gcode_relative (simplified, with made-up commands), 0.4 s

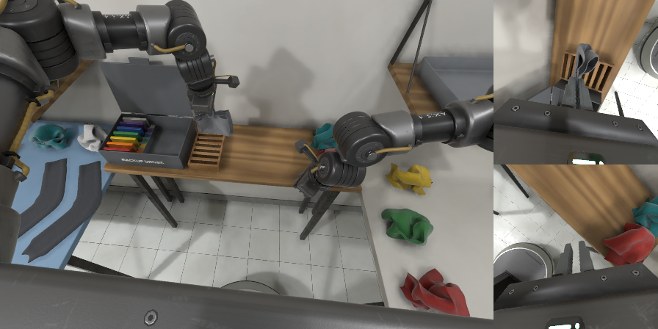R 478 -121 125, 42 20 -89, 79 -56 25, 13. L 643 173 214, 30 0 -96, -96 0 -30, 4. Base. Head 6 55. Camera 123 7 679, 58 6 -81, 10 -99 0

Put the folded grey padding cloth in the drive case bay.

T2 G91 G1 X15.2 Y63.8 Z7.2 A0.0 B-1.7 C0.0 S1.1
